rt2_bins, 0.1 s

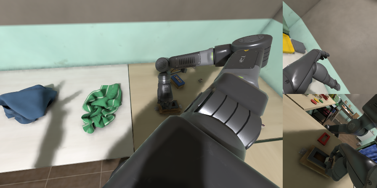R 195 -405 841, -2 2 -100, -77 64 2, 5, tips 18 32 106, 19 60 108, 7 45 63, -10 43 56, -22 42 51. L 397 267 1282, 40 -91 8, -91 -40 -11, 96, tips 15 12 123, 21 -106 124, 4 -106 125, -13 -107 122, -28 -104 102. Base. Head -46 52. Camera 56 -55 1393, 41 -45 -80, -72 -70 2

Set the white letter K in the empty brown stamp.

0 129 129 126 128 128 128 255 128 128 128 128 128 128 128 128 128 128 128 128 128 128 128 128 128 128 128 128 128 0 128 128 128 128 128 128 128 128 128 128 128 128 128 128 128 128 128 128 128 128
